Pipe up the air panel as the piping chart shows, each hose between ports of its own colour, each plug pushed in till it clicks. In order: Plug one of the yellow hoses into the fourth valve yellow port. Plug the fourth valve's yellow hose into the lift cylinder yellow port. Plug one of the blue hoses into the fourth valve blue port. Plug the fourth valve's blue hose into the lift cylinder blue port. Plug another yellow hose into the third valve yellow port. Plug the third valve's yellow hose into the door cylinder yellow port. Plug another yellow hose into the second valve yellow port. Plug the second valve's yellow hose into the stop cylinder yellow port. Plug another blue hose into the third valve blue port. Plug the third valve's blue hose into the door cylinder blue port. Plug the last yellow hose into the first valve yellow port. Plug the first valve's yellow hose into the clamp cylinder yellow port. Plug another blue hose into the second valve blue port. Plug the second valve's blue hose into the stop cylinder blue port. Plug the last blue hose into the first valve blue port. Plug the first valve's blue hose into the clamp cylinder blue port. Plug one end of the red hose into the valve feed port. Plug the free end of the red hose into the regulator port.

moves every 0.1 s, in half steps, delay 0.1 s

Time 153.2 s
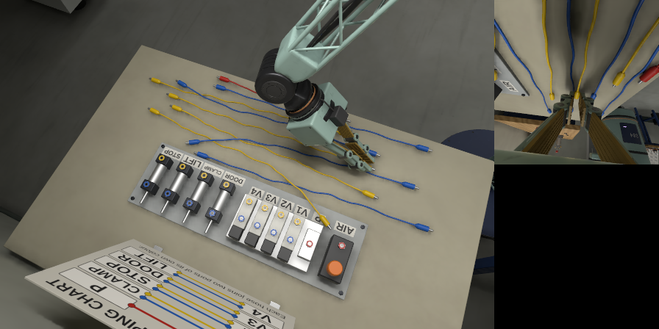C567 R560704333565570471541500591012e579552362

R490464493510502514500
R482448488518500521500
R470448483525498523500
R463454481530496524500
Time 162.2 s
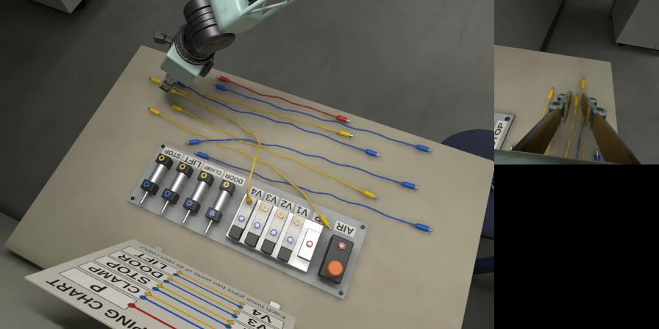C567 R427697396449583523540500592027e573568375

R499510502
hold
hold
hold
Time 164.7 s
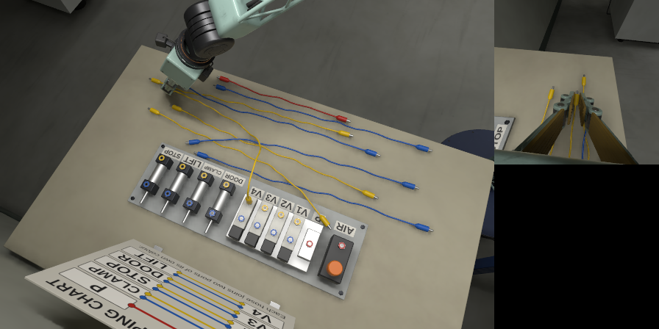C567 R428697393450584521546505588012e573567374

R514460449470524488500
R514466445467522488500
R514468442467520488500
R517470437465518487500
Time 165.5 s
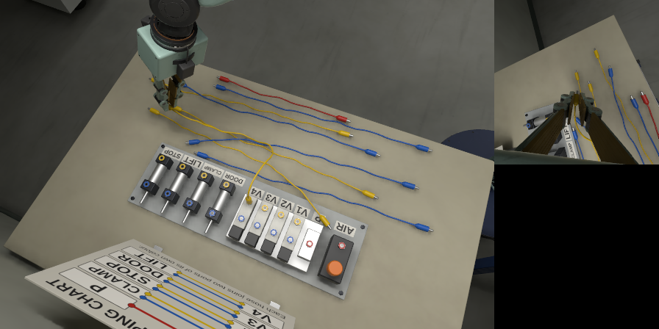C567 R435681367469595493576529558012e574565372

R519484429462516485500
R518488431462518485500
R518492435463518483500
R516498442463518483500
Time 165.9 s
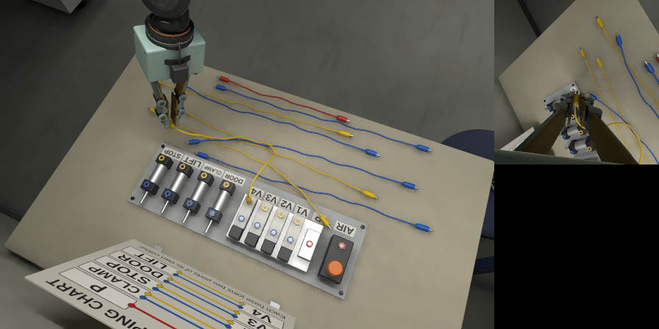C567 R438678353475594477585533541012e573566372

R514500449463518483500
R513502458462518485500
R510504466465518484500
R508510472465518484500
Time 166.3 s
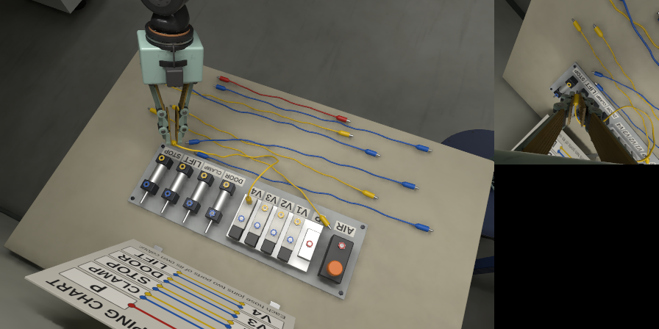C567 R442677341481588456594529518012e571572376

R508512477465518484500
R508512484464518486500
R505514492465518484500
R504520493463518483500
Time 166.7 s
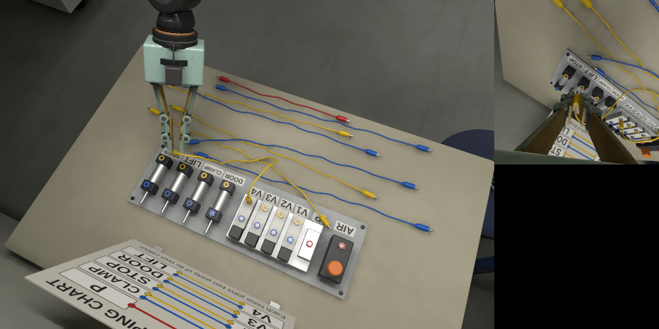C567 R443679337483578440598521499012e570578382

R502522494465518484500
R501522498467518486500
R503526499469518485500
R502526501476514489500
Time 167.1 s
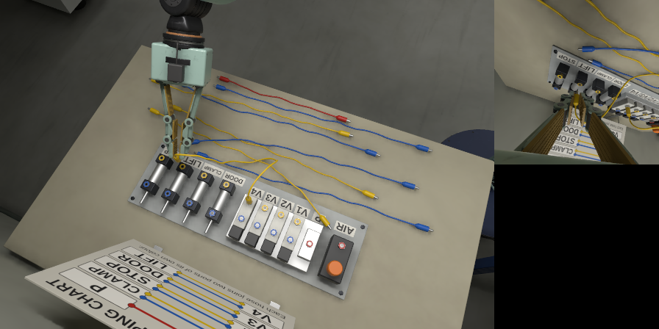C567 R444683336483566427598509484012e568585387

R501522503485510493500
R501512503
R502504501498502499500
hold
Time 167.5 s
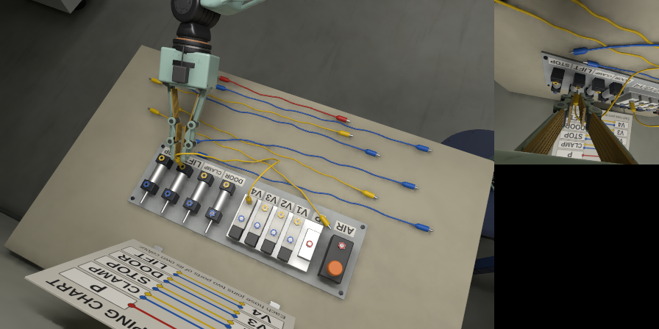C567 R444687336480558421597500476012e568590390

hold
hold
hold
R499504497
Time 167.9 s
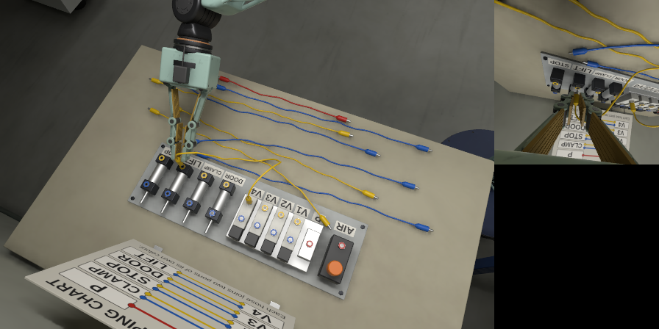C567 R444687336480558421597500476012e568589390

R500508496
R499512497
R500512500
R500514500
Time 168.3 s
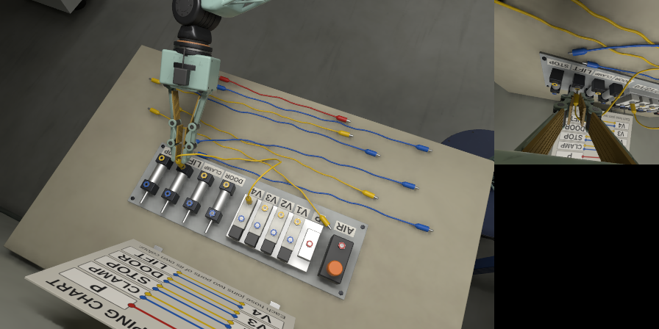C567 R444689335480558421597500476012e567590390

R500518500
R500522500
R500526500
R500526500
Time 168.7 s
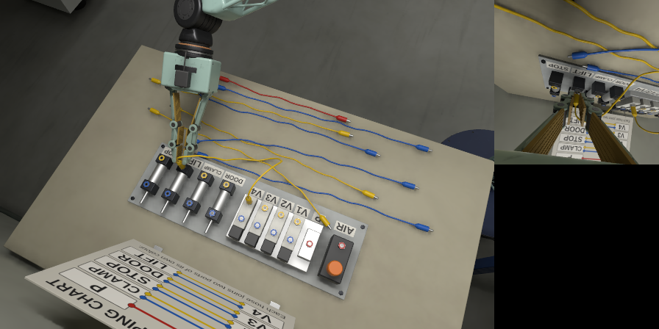C567 R444691335480557420597500476012e567593390

R500528500
R501524498
hold
hold
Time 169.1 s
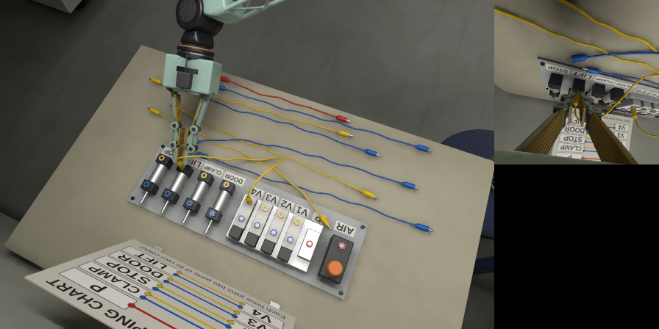C567 R444692336480556420597501476012e567595391

R501510498
R501502498504500498510
R499500497504500498508
hold
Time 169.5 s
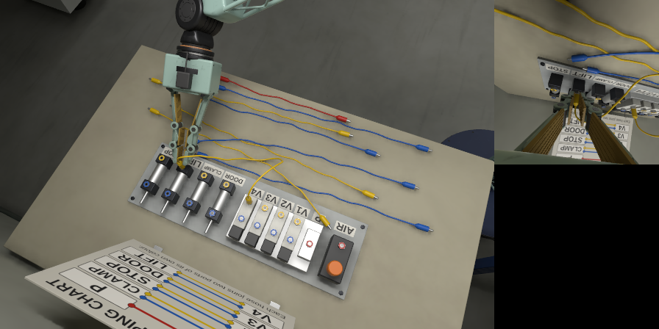C567 R444692336480557420597500476012e567594391

R501498498
hold
R500498500
hold
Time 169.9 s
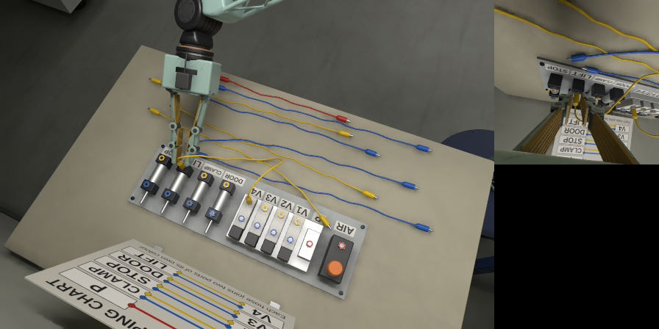C567 R444692335480558421597500476021e567593390

hold
hold
R505484515499496502500
R509464530500490504500
R517440537503480509500
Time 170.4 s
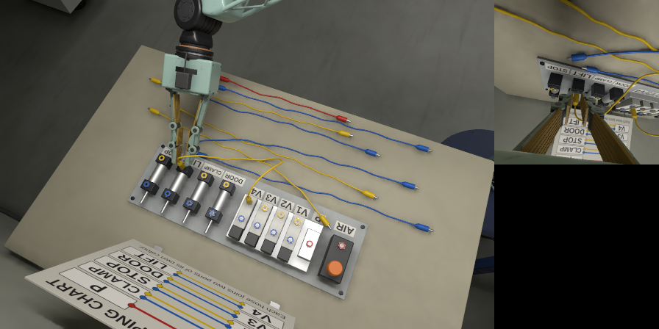C567 R445690337481557420597501478021e567592392

R527430529510472514500
R540428519512468515500
R552428512513466513500
R569432504513464509500
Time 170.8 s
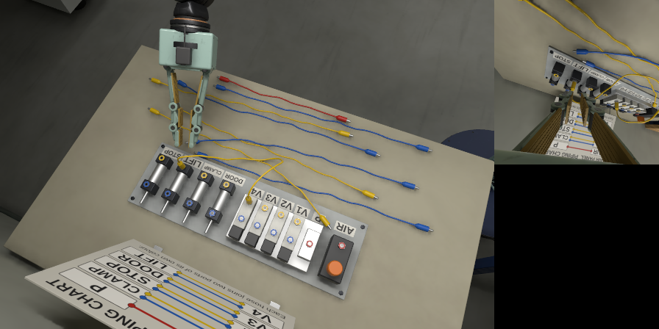C567 R450677342488560421599511494021e569585394

R583434497511464505500
R594442491509468501500
R599452487509470497500
R605460485509470494500
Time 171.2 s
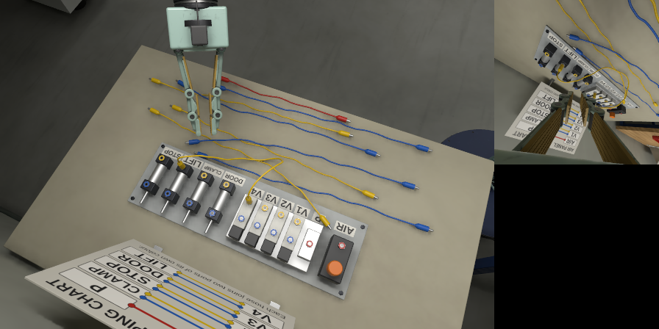C567 R466664342501566425597518517021e575566391

R606468483507472493500
R607476481505474492500
R610482481507474493500
R610490478507474493500
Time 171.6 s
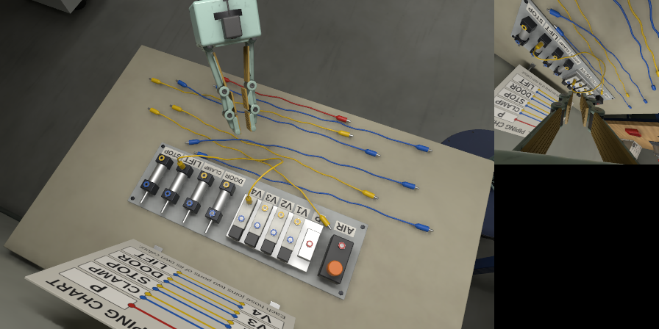C567 R488657339514569429593515533021e582548387

R611492479504474493500
R608498480504474493500
R610504481505474492506
R610510478505474492500
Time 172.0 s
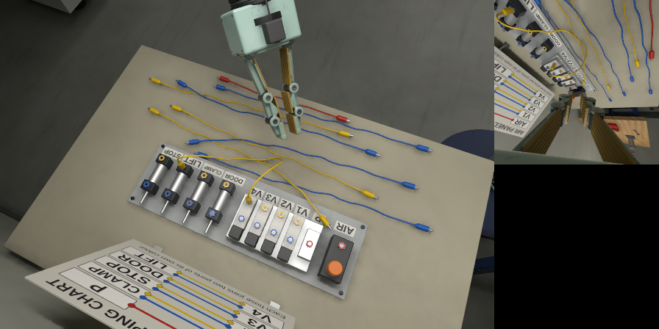C567 R512655334525570434587513547021e590533382

R608514480504474493500
R608518480504472493500
R607522478504472493500
R604530479506472494500
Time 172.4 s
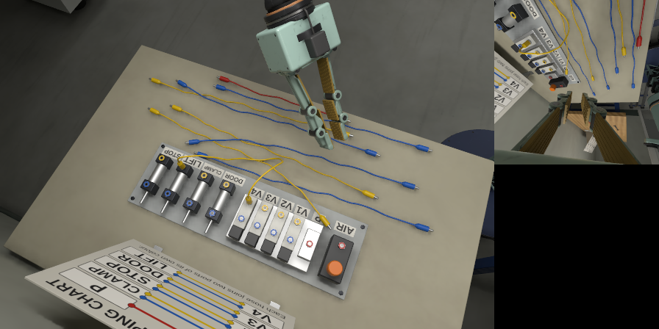C567 R535658330537571440579510561027e596525377

R604534479506472494500
R602540478504472493500
R598548480504470493500
R596554481506468494500
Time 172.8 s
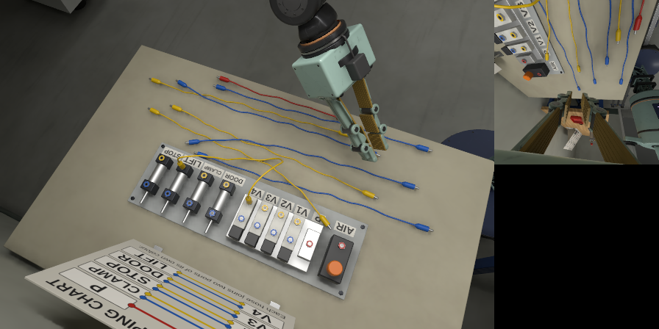C567 R556665325548572450567507574027e599521369

R591560480506468494500
R583572482505470496500
R572582485503470495500
R554588487505474496500
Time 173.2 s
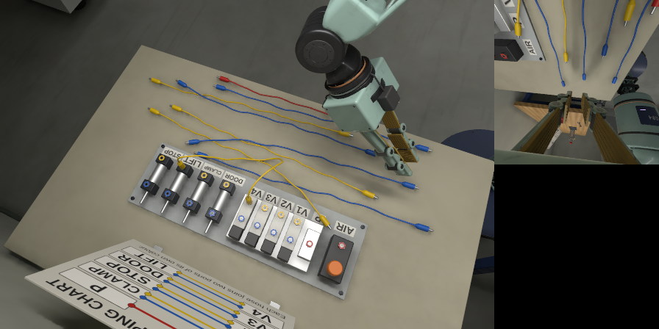C567 R576678321560571463550504587027e597524360

R538590489504480498500
R523568494503488499500
R511544498504494500500
R503520499
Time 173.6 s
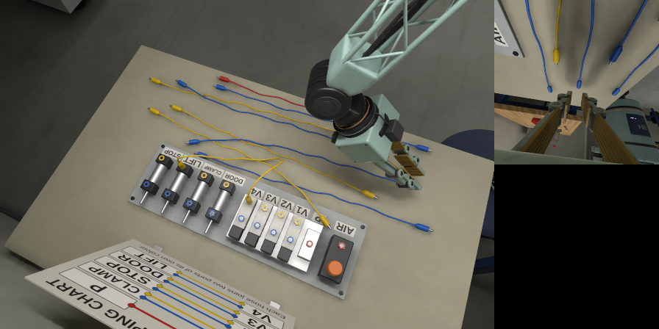C567 R585697319567570474536501593027e589537350

R500506500
hold
hold
R499512502500500500493
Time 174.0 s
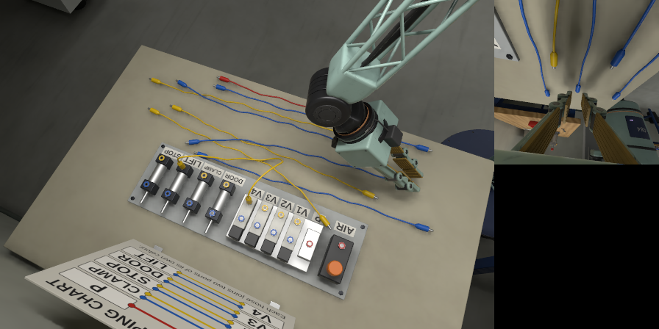C567 R585698319566571475536500593027e589537350

R501524503500498500500
R499526502
R500520500
R500512500
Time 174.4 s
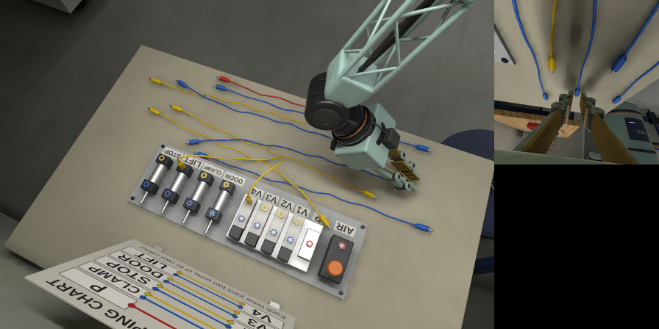C567 R585702319567570476535500594020e587541350

R500506500
hold
R500500500499500502480
hold
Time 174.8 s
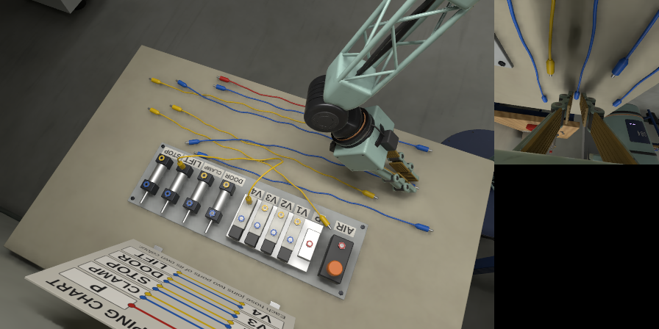C567 R585704319567570476535500594020e587542349

hold
hold
hold
hold
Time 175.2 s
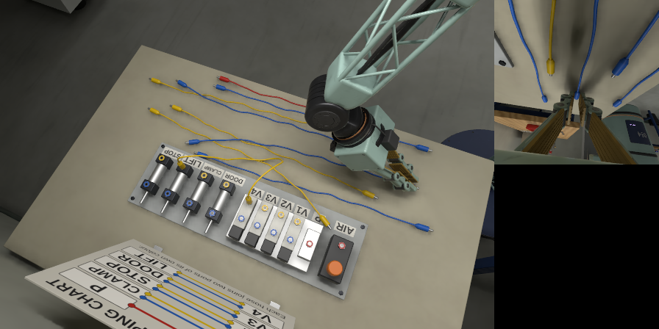C567 R585704319566571475535500594012e587541350

R494480498504502505500
R486460496509504513500
R470444490516502523500
R455444485522500529500
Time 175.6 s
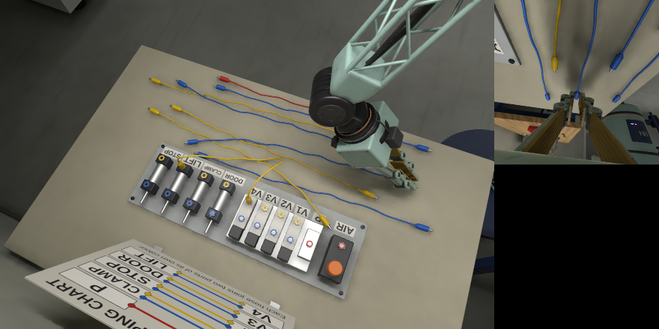C567 R582697319559577478537498593012e593531348

R443448482525496528500
R435454479524496530500
R427458477524496530500
R421458475524498532500
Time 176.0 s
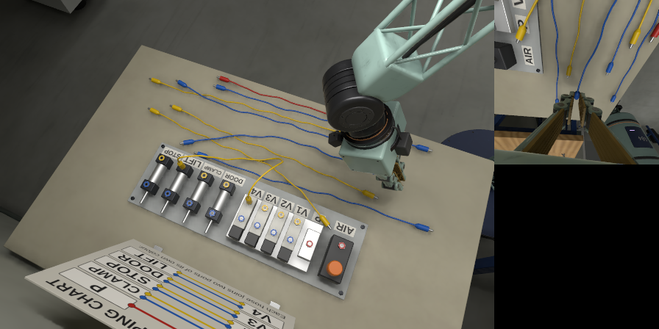C567 R570688315545589491537491593012e603521342

R410460473520500535500
R406464475519500536500
R400466474518500535500
R397468472518500535500
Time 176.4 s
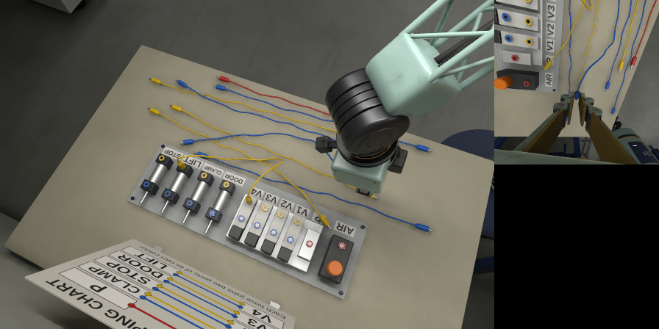C567 R551679310524597504539486591012e611514334

R397472472515500536500
R397474472515500536500
R396478473514498538500
R394482472513498539500
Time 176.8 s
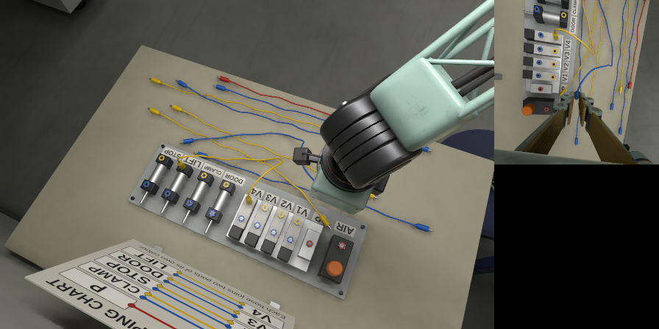C567 R527672303499599516543486589012e613515325

R397484472513498542500
R400488474513498542500
R405494474513496542500
R410500477512494541500
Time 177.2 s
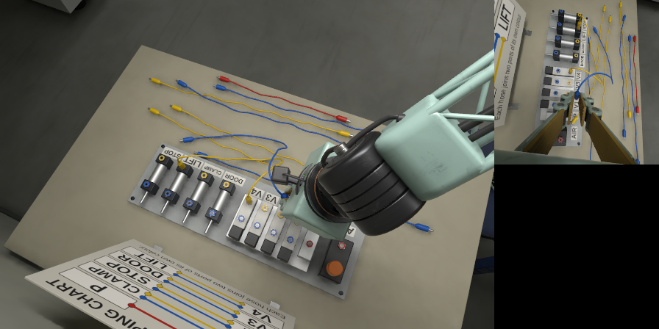C567 R508669298477595523546489588012e613518320

R419508478511492543500
R428514482508492543500
R443524485506492539500
R460536488504492534500
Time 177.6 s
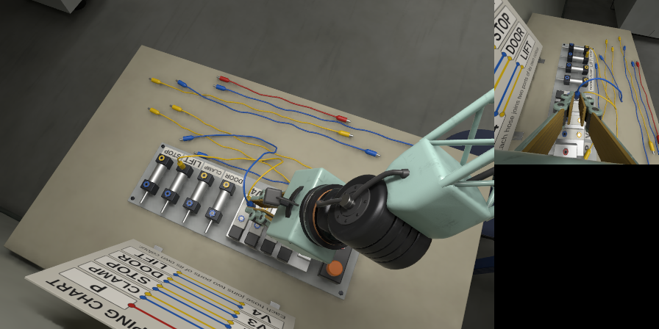C567 R491672294450582528544496590012e611524312

R477548492505492529500
R487560494504494524500
R493556496505496515500
R499542497505498508500
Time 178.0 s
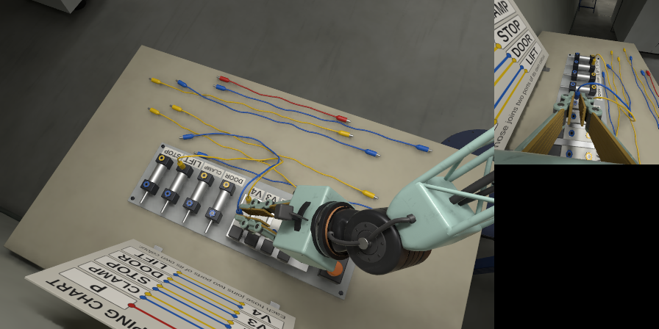C567 R487683293436572528540500592012e608532306

R500522500
R502508501502500501500
R502502501
hold
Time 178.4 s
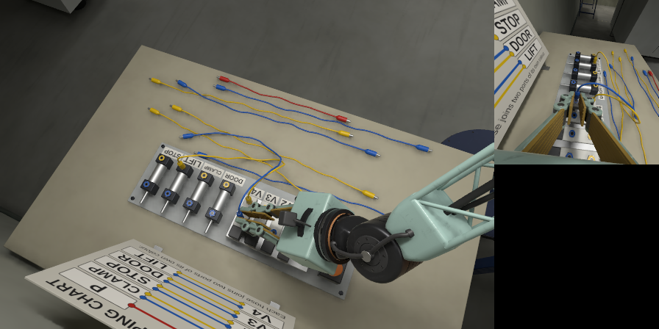C567 R487685293435571528540500592012e607534305

hold
hold
hold
hold
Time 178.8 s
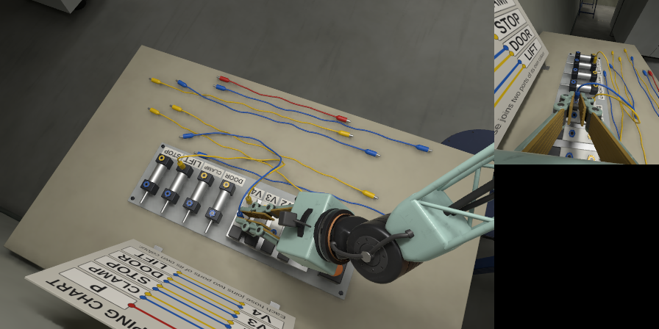C567 R487686293435571529540500592012e607534305

R500506500
R500512500
R500514500
R500512500
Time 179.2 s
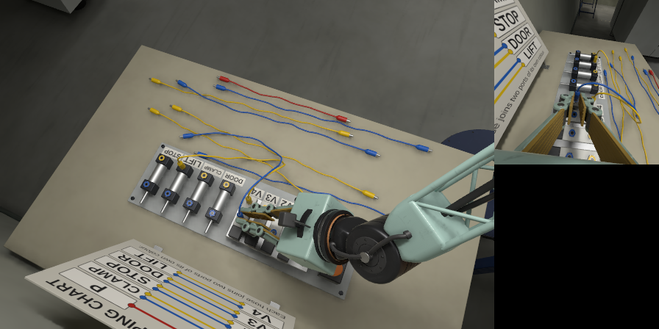C567 R487688293435571529540499592012e606536305

R500512500
R500516500
R500520500
R500526500
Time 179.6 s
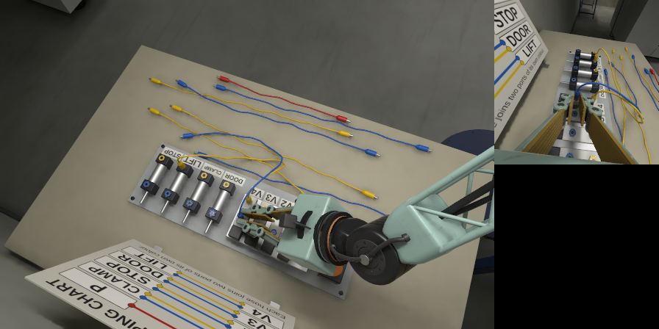C567 R487690293435570529540500592012e605537304

R500526500
R500530500
hold
hold
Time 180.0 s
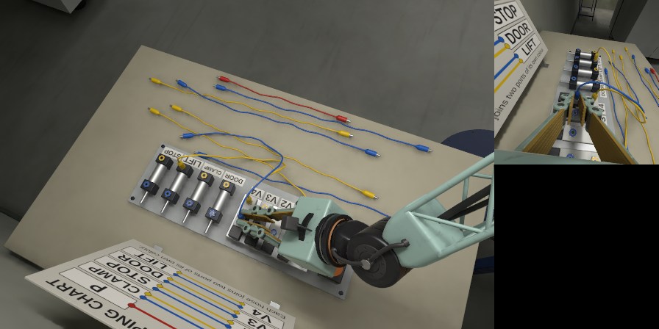C567 R487691293433569529540500591012e605539303

hold
R500510500
R500500500498500496510
R500498500498500496508
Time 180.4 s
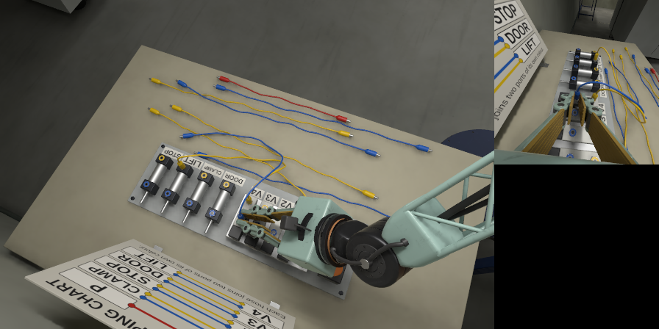C567 R487691293434570529541500591012e605539303

hold
hold
hold
hold
R509482497499498497500
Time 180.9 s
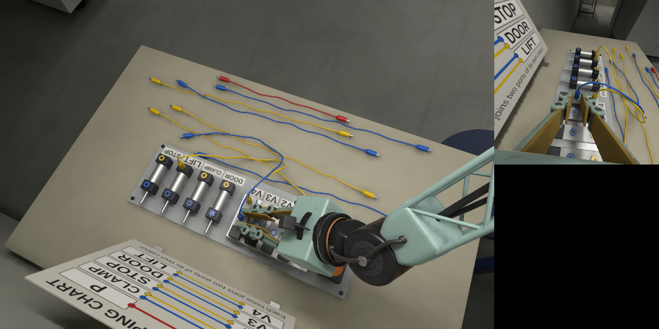C567 R487691293435571529540500591021e605538304

R522460492499496494500
R525428495498492489500
R519412500499488483500
R507404512500486481500
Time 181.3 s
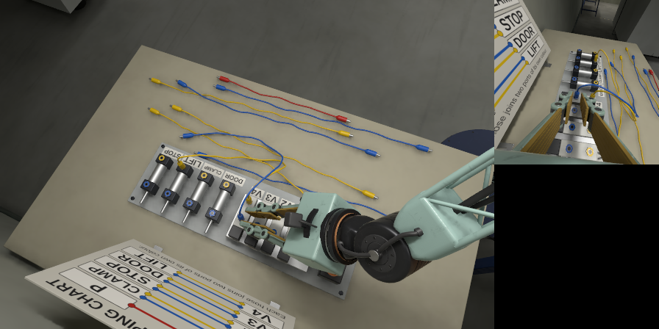C567 R490683291437573526537499593021e609530306

R496406521499486483500
R482410536497486486500
R471412548495486490500
R459424559495488492500
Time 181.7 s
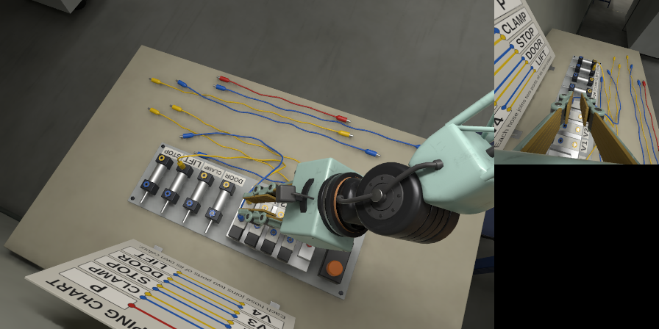C567 R490663296442579520527496596021e616516317

R450438570497488493500
R443454577499488494500
R440468582499490497500
R437486583498490499500
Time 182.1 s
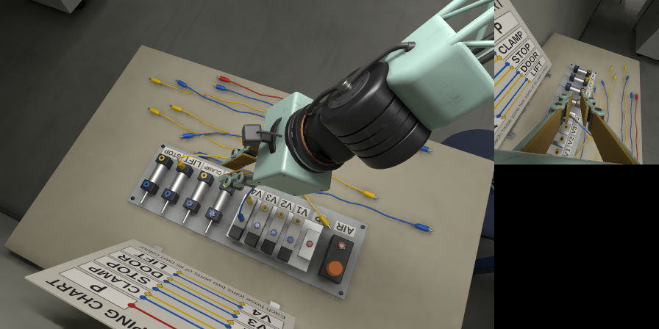C567 R480649310445583513518496598021e616510332

R436500585500490500506
R436514585500490500500
R438528581499490497500
R439540580498490499500
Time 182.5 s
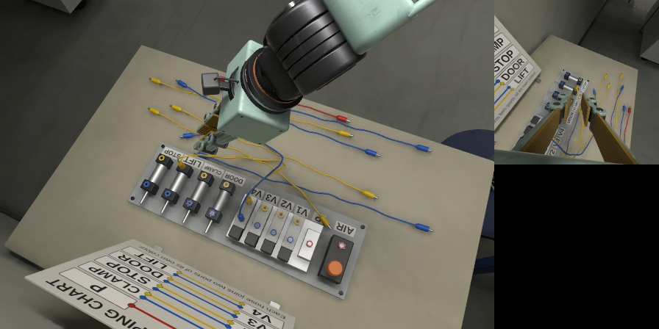C567 R465649329447584508510496599027e606516346

R442550575500490500500
R448562569500490500500
R452570564497488501500
R458580558497488501500
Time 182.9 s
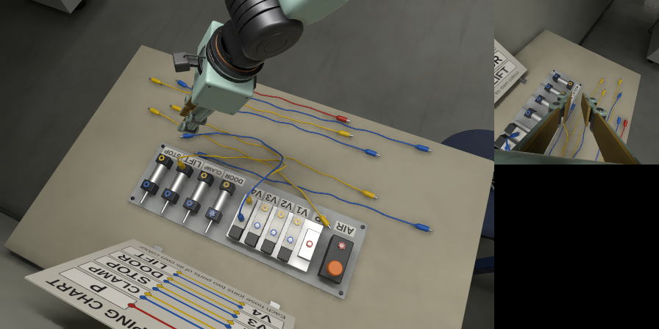C567 R455659343449586504503497600027e597524354

R465586551497490501500
R472594539498490499500
R476598534498490499500
R483602522498492499500
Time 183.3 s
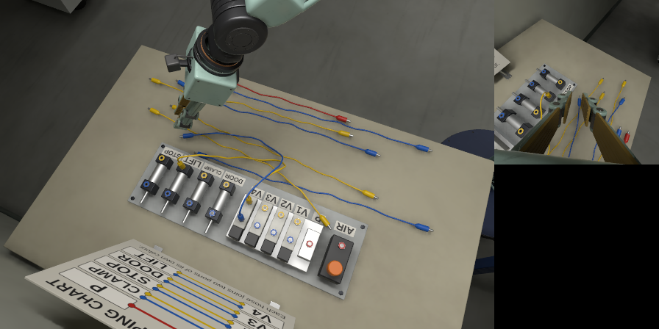C567 R446679355452587498494499600027e584543364

R489596514498494499500
R495572508
R498548503500498500500
R503520499
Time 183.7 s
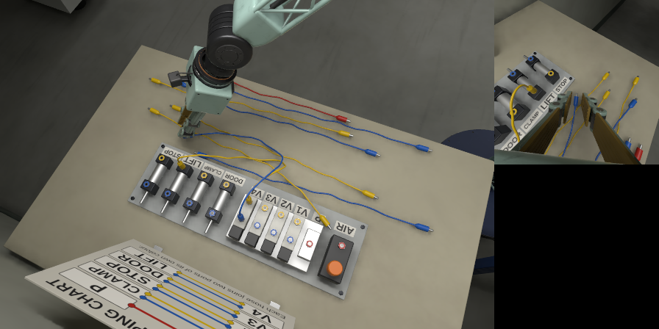C567 R443696358453588496491500600027e579552366

R501508498
hold
hold
R500514500500500500493
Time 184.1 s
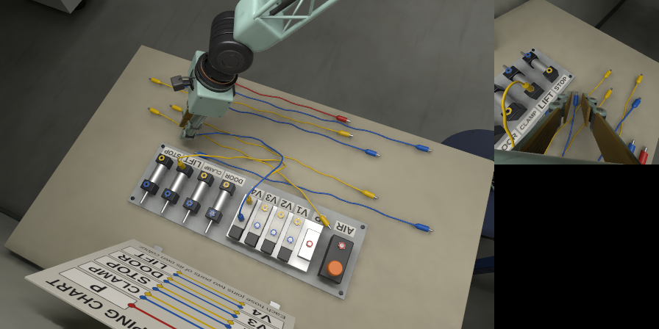C567 R443698358453588495490500600027e578554366

R500524500
R500528500500498500500
R501518498
R500510500500500500500
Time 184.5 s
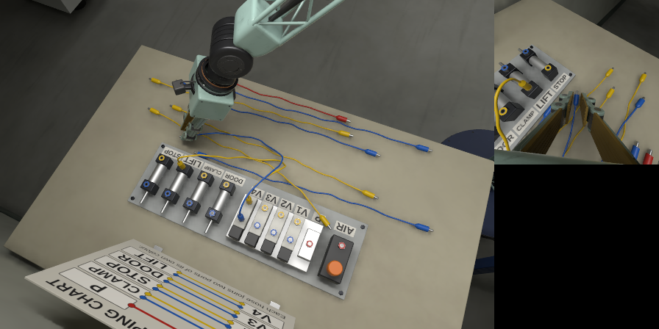C567 R443702358453588495490500599020e577557366

R500508500
hold
hold
R501502498500500500481
hold
